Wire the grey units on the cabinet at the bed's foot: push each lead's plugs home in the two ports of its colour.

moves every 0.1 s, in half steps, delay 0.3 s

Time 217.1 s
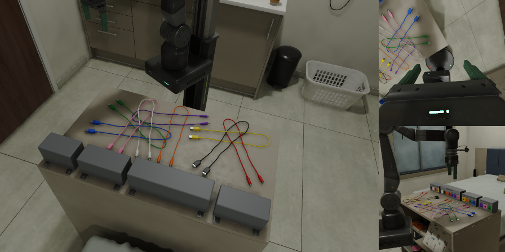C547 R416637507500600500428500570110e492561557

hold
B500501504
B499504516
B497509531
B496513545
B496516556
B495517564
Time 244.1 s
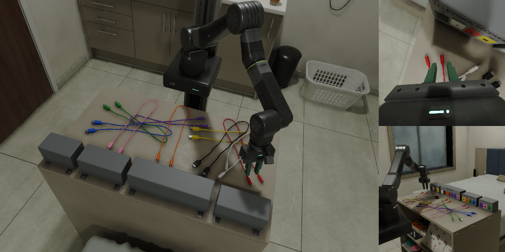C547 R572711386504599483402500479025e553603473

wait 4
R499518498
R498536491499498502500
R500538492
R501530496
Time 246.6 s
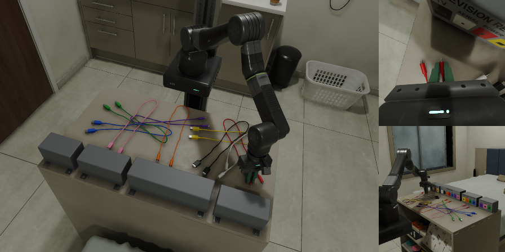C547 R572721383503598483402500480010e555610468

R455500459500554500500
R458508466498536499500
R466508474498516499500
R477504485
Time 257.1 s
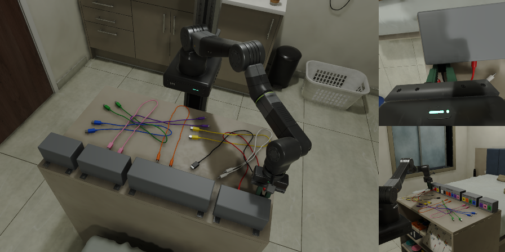C547 R577715363495599484405500530019e559632458

R494500484
R489500472
R490500475
hold
hold
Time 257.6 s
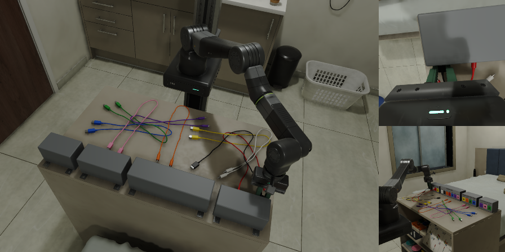C547 R577715362495599486405499530019e559634458

hold
R497500495
R499500502
R498500499
R495500495
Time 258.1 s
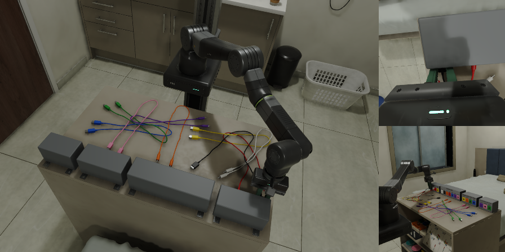C547 R576715361495599486405499530019e559636456

R494498492
hold
hold
R497500497498500501511
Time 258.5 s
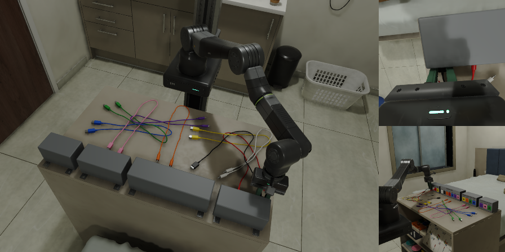C547 R576715361495599485405500530019e559634457

R498500499
R499500502
R499500502498500499500
hold
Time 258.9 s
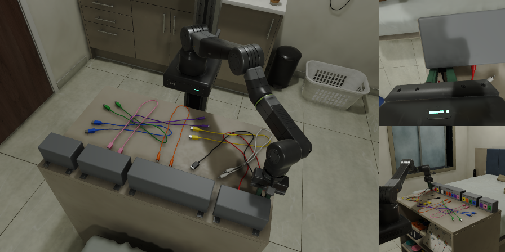C547 R576715361495599485405500530019e559634457

R499494504
hold
hold
hold
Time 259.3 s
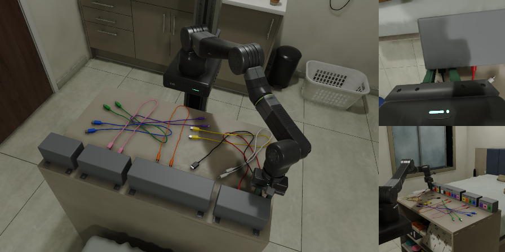C547 R576716361495599484405500530030e559634457

R500476515500502500500
R498456531500506500500
R477458547500520500500
R451476557500536500496
R434490561500550500500
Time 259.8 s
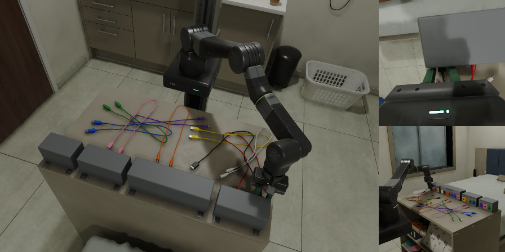C547 R577714362495599484405500531030e559631458

R427496563500560500500
R426502565500564500500
R428504565500560500500
R441506556501546502500
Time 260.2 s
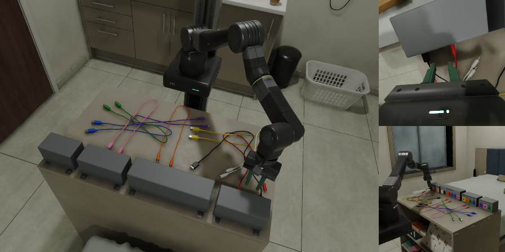C547 R568708373491599485416500554030e555614465

R457508544502532501500
R474508528500518500500
R486504515500508500500
R493502509
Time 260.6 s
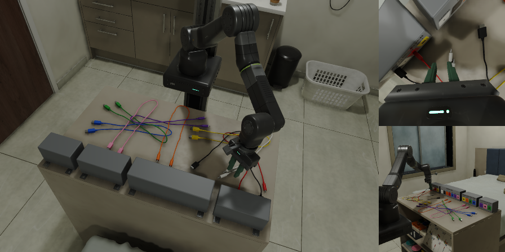C547 R553709386485598491446500584026e549604470

hold
hold
hold
hold
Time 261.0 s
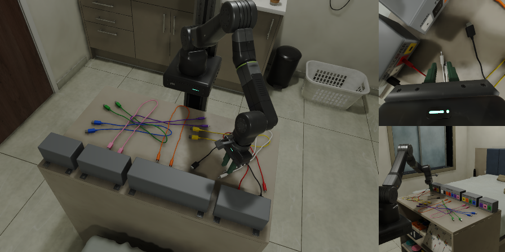C547 R549711390485599492454500589026e547602471

R498504501500476500500
R496512501500450500500
R496516501498446499500
R496518501498452499500
R496524499500472500500
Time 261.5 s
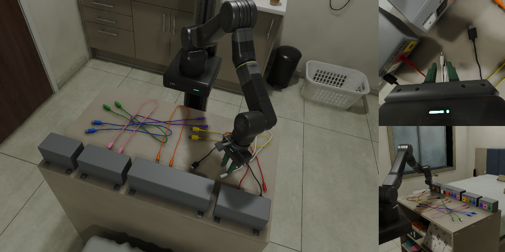C547 R548712390486599491443500582026e547602471

R494530498
R494528498500498500500
R496522499
R498516499
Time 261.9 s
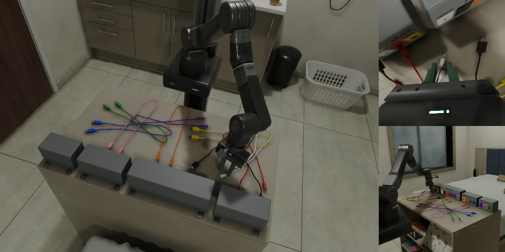C547 R548717390489599487422500563026e546602471

R498512499500502500474
hold
hold
hold
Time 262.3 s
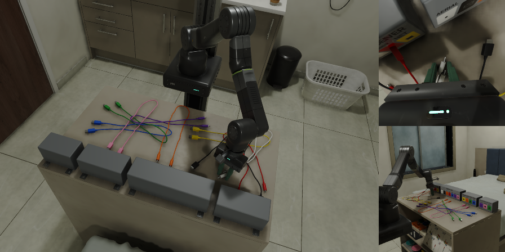C547 R547722389489599487422500562026e546605468

hold
hold
hold
hold
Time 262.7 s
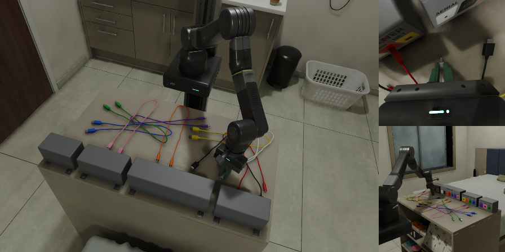C547 R547723389489599487422500563010e547606468

hold
R499472502498496499500
R500446500498492499500
R510434494500482500500
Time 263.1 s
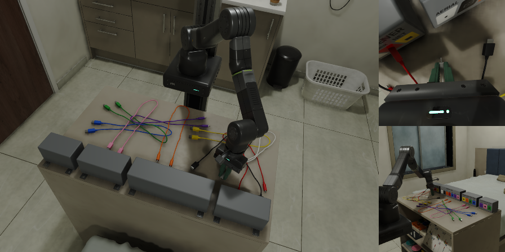C547 R547723389489599487422500563010e547606468

R526440480502472501500
R552460460502464501500
R571484445500460500500
R575504440500470500500
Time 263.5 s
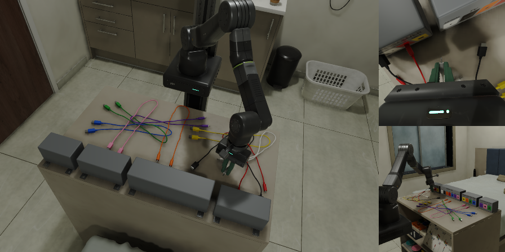C547 R549712387491598485416500554010e546601471

R564514441500484500500
R541524455498492499500
R519528470
R504520485
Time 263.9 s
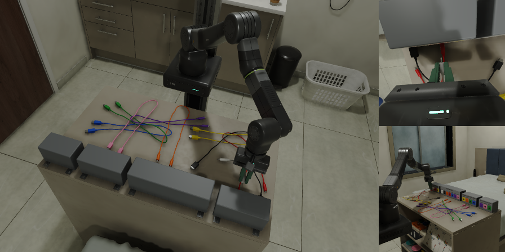C547 R564709375494599485405499533010e551609467

R500510494
R498502499
hold
hold
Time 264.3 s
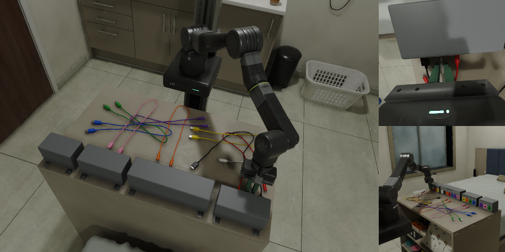C547 R568715369494599484405499530010e555620462

hold
R499498502
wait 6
R497496497
R494496490
R494498486
R494498486
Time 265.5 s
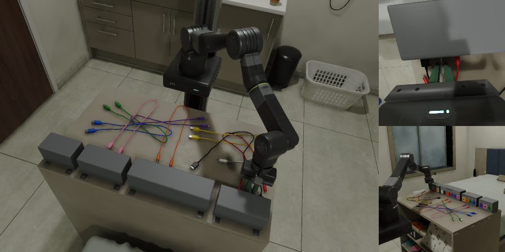C547 R568715368494598484405499530010e555621461

R496498493
hold
hold
R494496484
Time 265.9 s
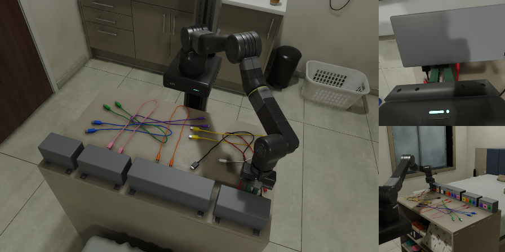C547 R567715365494599484405499530010e555624460

R490496470
R490498476
hold
hold
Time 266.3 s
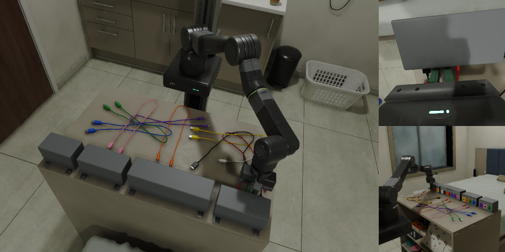C547 R567715364494599485405499530010e554626459

R494498484
R498498493
R499498502
R498498499496500499500
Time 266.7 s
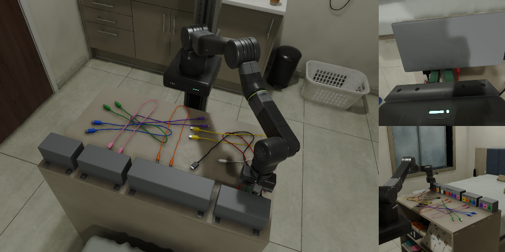C547 R567715363494599486405499530010e554629457

R496498493
R494498490
hold
hold
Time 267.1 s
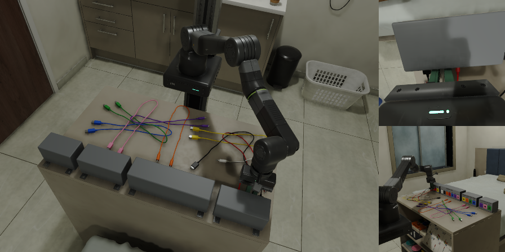C547 R567715363495599485405499530010e554626458

R497498497498500499500
R498498501500500500510
R499498502500500500508
hold
hold
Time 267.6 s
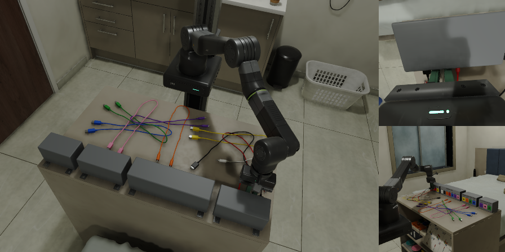C547 R567715363495599486405499530010e554627458

R498498501
hold
hold
hold
hold
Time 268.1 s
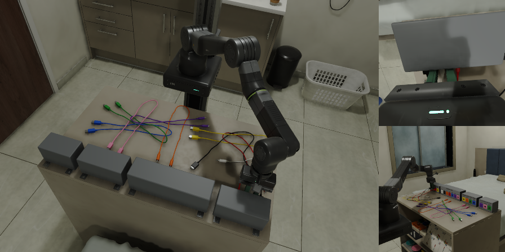C547 R567715363495599486405499530018e554627458

R500498506498500499500
R503500511496500501500
R503498511496500501500
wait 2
R499498502500500500482
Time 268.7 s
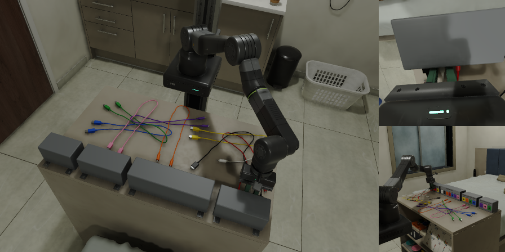C547 R567715364494599484405499530018e554625459

hold
R499498504
hold
hold
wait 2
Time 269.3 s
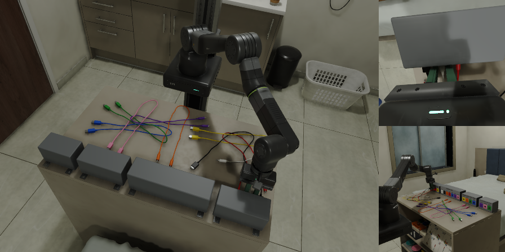C547 R567715365494599484405499530018e555624459

hold
R495498488
R491498479
R491498479
hold
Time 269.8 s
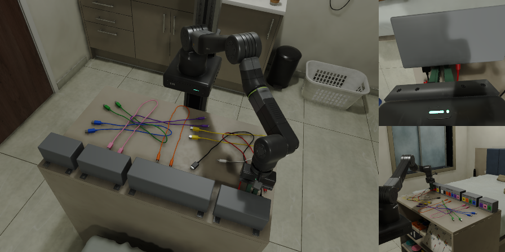C547 R567715365494599484405499530010e555624459

hold
R494498484
R497498495
R501498504
R499498502
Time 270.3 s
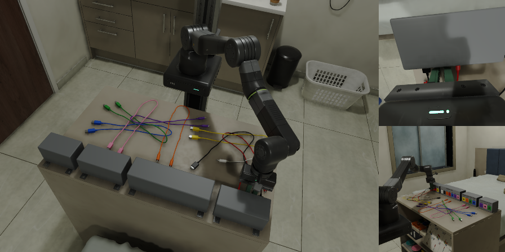C547 R567715364494599486405499530010e555628458

R495498496
R495498495
R495498495
hold
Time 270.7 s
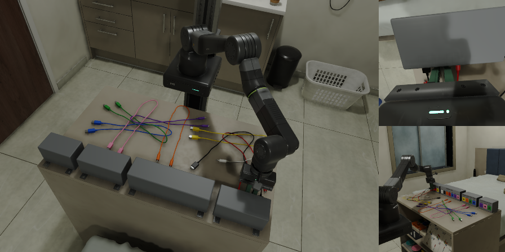C547 R567715364494599484405499530010e554625459

hold
R499498498498500499512
R498498501
hold
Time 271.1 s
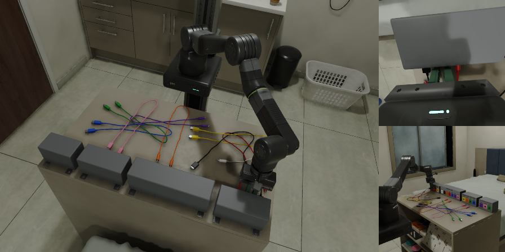C547 R567715364494599485405499530010e554626459

hold
hold
hold
hold
hold
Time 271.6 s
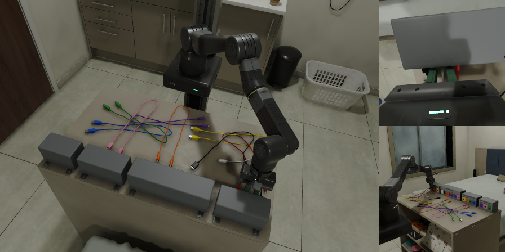C547 R567715364495599484405500530022e554625459

R500474515500502500500
R496454530
R473458545500506500500
R446478554500512500512
R421490561500520500500
